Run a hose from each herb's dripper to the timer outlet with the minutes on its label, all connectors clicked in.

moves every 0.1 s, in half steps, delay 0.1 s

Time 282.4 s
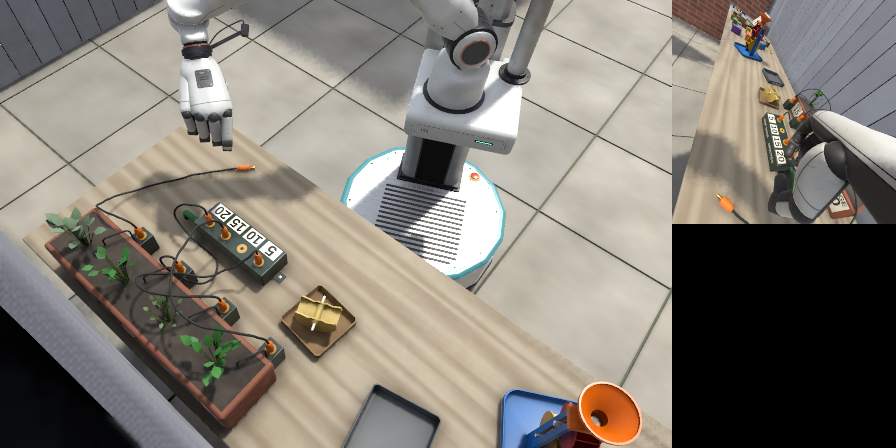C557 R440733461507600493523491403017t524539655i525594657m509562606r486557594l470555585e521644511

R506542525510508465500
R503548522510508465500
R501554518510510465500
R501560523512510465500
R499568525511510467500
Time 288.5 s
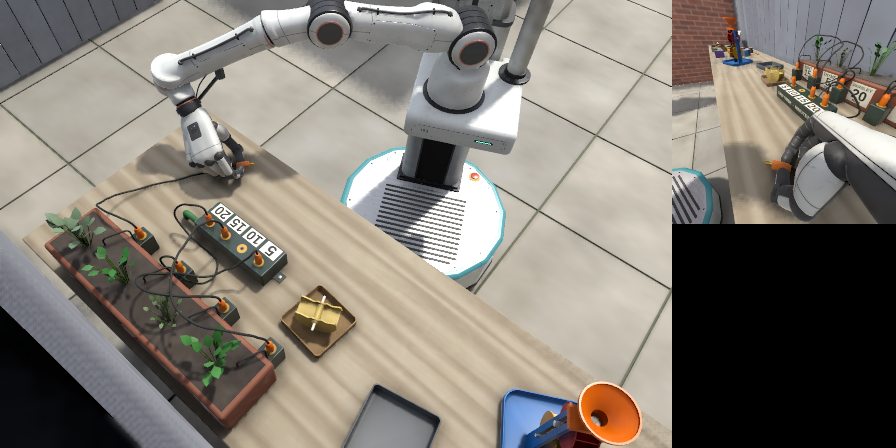C557 R443771472553585503506500400000t525549654i526580656m509561598r486557587l470557578e500686512

R502482501i501493497m500500496r500501496l500501497
R502488499m500500496r500501496l500501497
Rm500500496r499501496l500501497
hold
Rm500501497r499502498l500501498
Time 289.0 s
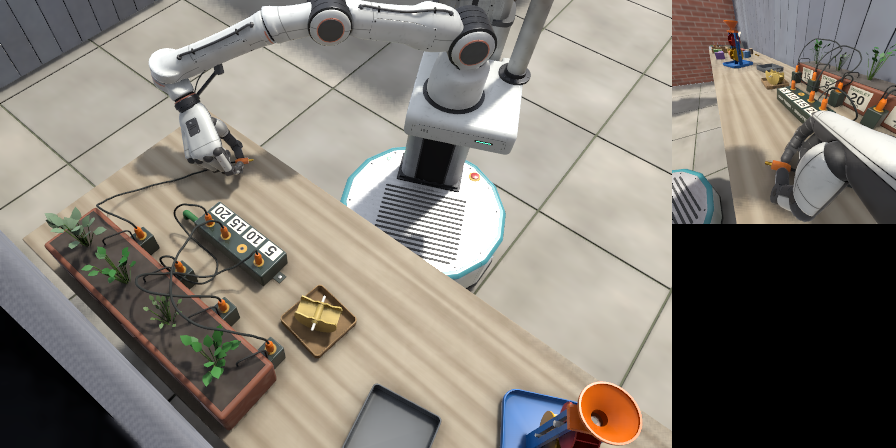C557 R442768471553585503506500400000t525549654i526580657m509561591r486559581l469559573e500684512

hold
R504494501t501508497i501492496m500502499r500502499
R510480493498504501500t501511495i502489494
R516462483496510501500m500501500
R520446477492522502500t502514494i503486493
R522440476489532505500t502517493i503484491
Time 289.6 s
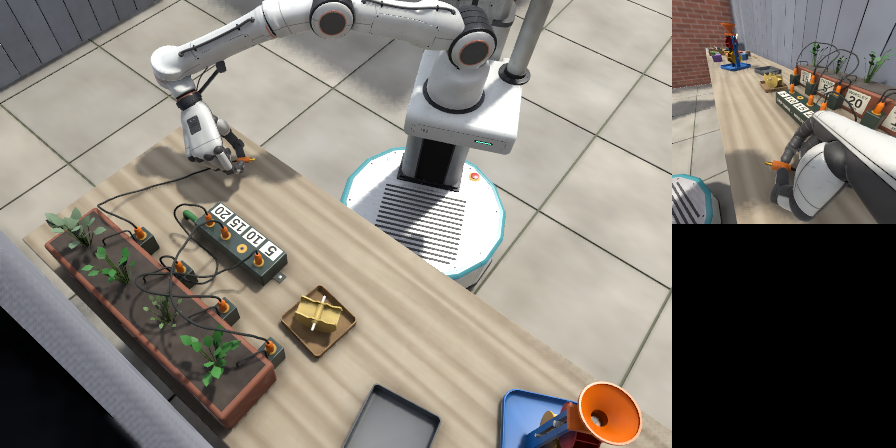C557 R444764469553585500503499400001t525549654i526579656m509563590r486561580l469559572e502677512

R525440478490536509500t502514494i502487493m500501499r500501499
R525444478493536512500t502516492i501484491
R524450476497534518500t503519491i502482490
R523452474500532521500t503522489i504480488
R525454471503528524500t504524488i505478486
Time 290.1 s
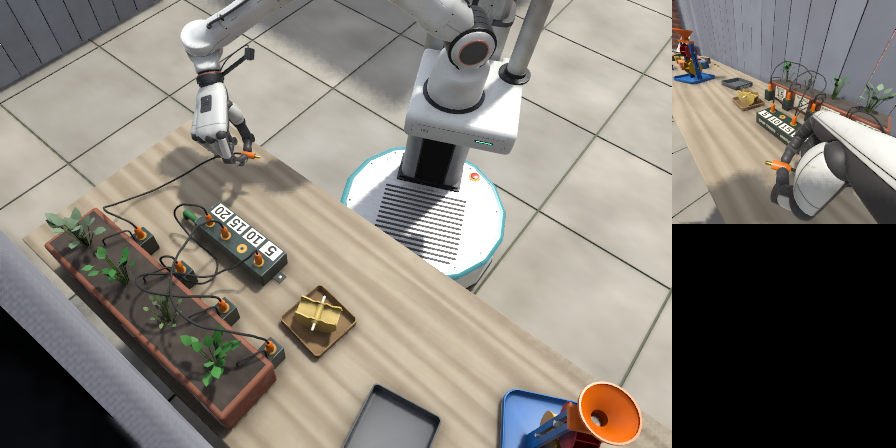C557 R449750462541589479472491404001t525550654i526579656m509564589r486561579l469559572e518647515

R525456471506526527500t504526486i505476484
R526460469509522531500
R524464468511518530500
R522466464514516531500
R524468463514514533500
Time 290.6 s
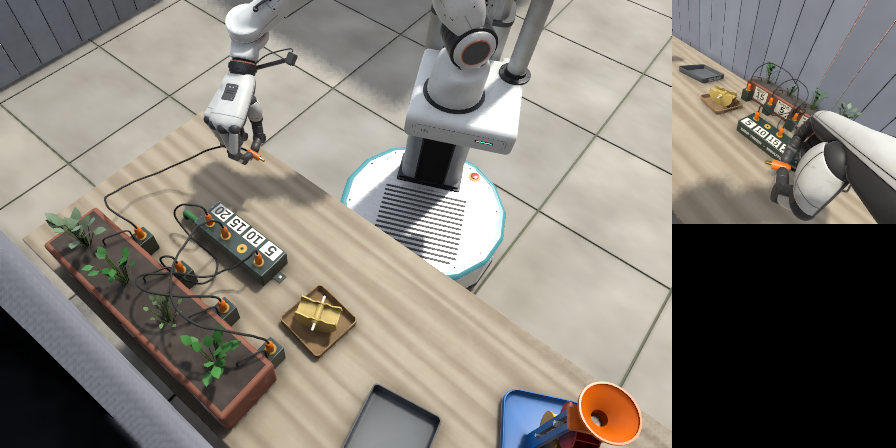C557 R454739453509597480453486413000t525550654i527579656m509564589r486561579l469559572e547624513

R526468461515512535500
R523470459517510535500
R521474458516508533500
R520476456516506533500
R521476454518506532500
